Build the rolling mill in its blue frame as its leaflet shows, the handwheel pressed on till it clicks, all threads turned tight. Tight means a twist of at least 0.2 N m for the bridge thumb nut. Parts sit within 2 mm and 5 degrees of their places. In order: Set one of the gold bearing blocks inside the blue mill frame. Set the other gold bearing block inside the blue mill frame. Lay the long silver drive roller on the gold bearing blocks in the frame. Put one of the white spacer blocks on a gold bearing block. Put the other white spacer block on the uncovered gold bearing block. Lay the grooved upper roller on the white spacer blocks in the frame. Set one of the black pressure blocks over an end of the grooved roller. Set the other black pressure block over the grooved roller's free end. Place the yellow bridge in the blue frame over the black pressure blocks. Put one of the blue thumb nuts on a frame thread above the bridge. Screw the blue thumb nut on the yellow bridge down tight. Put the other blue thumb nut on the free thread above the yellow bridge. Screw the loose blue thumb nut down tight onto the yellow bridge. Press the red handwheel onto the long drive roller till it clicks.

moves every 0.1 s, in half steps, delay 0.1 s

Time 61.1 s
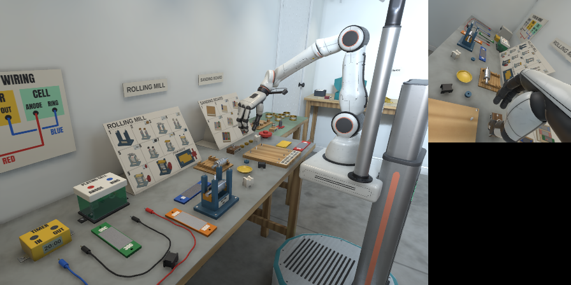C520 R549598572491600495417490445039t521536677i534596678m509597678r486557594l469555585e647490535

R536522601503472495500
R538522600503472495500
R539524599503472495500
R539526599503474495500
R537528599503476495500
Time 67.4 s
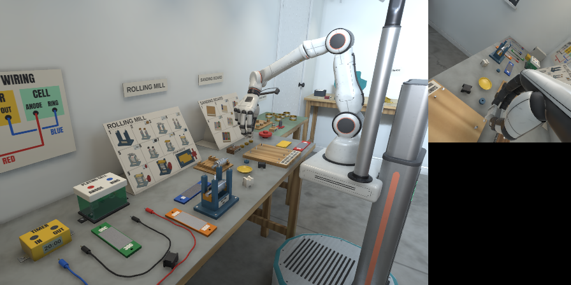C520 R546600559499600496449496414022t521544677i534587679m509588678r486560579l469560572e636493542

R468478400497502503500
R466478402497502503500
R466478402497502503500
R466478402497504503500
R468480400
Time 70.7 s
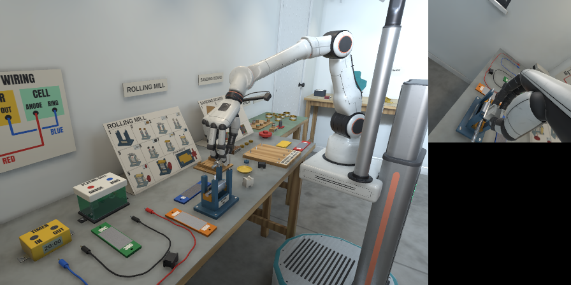C520 R510590458498600495441495420022t522544676i534587678m509588677r486561579l469560572e622496519

R501516501
R501508501
R503504500
R501504501
R501504501
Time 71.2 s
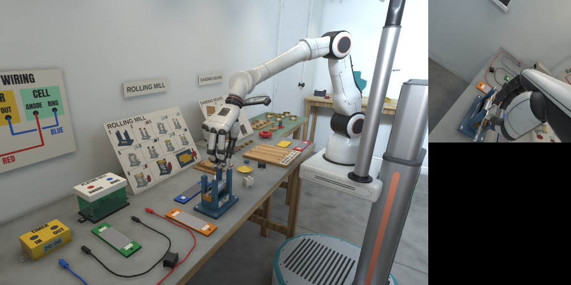C520 R510594458498600495440495420022t522544676i534587678m509588677r486561579l469560572e621497519

R501502501t501513497m500496499
hold
R503500500
hold
hold
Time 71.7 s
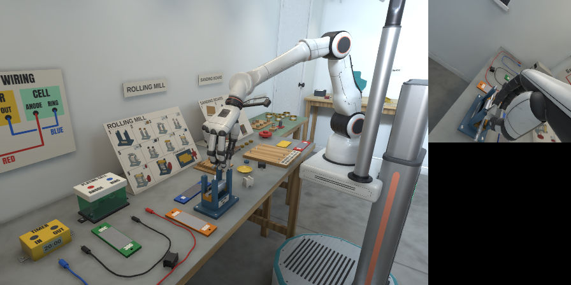C520 R510595458498600495440495420022t521544676i534587678m509588678r486561579l469560572e621497519

hold
hold
R501516501
R501536501
R501550501
R501550501
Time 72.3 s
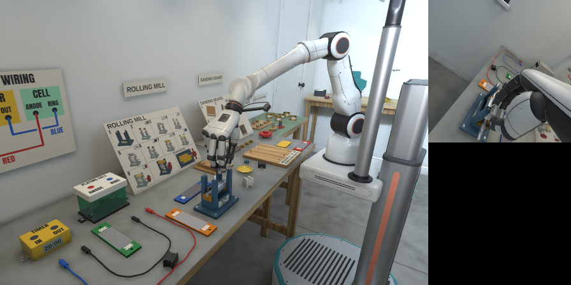C520 R510599458498600495440495420022t521544676i534587678m509588678r486561579l469560572e619498518

R501538501
R503526500
hold
R501500501
R501498501
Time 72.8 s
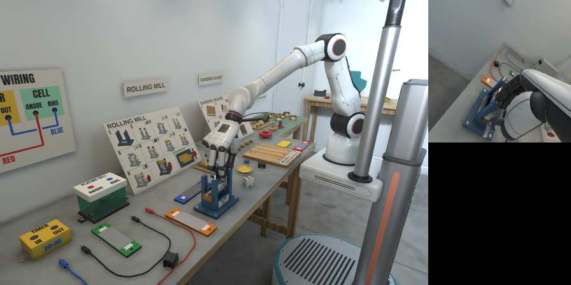C520 R510608458498600495440495420022t521544677i534586678m509588678r486561579l469560572e616499517

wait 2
Rt501510498i499494499m500497499
Rt500503499i500498499m500499499
Rt500499500i500501500m500501500
Rt500499500m500501500
Rt500499500i500502500m500502500
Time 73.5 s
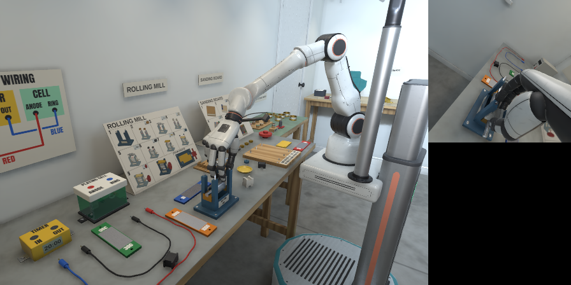C520 R510608458498600495440495420024t521542677i534587678m509588678r486561579l469560572e616499517

Rt500498500i500503500m500503500
Rt500495500i500508500m500506500r500499502l500499502
Ri500506500l501496504
Rt500498500r500497509l501497507
Rr500498506l502496506
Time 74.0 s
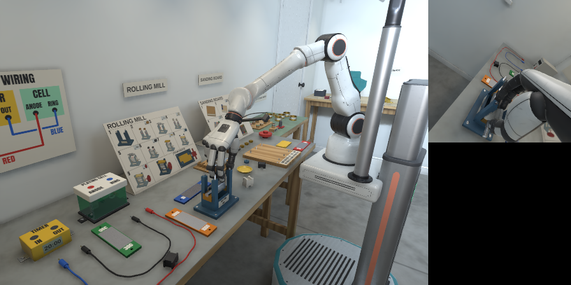C520 R510608458498600495440495420036t521537677i534594678m509594678r486560581l469558574e616499517

Rl501499507
Rr500500503l501500505
Rl500501504
Rr500500503
Rr500500503
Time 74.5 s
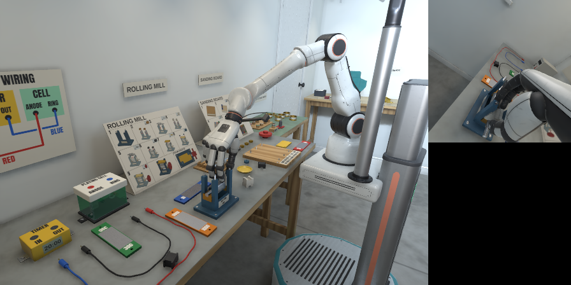C520 R510608458498600495440495420036t521537677i534595678m509595678r486558589l470555583e616499517

R503494500t500499500i500502500m500502500r500500503l501500501
R503478500
R501458501m500501500r500499502
R501434501
R504422504
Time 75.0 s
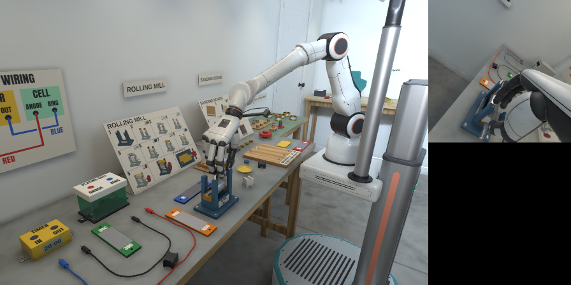C520 R510602458497600495440495420039t521537677i534597678m509597678r486557593l470556585e618498518

R515432514500488500500
R525454526500476500500
R532482536501468499500
R536502540501462499500
R537516539501462499500
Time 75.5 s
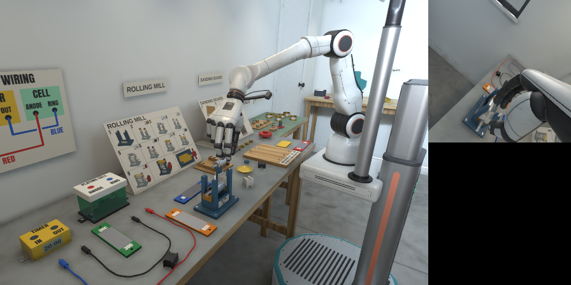C520 R515590463497600495453494412039t521537677i534597678m509597678r486557594l470556585e623496521

R536522538500462497500
R533526535500460497500
R531526534500460497500
R531528534502460496500
R531530532502462496500
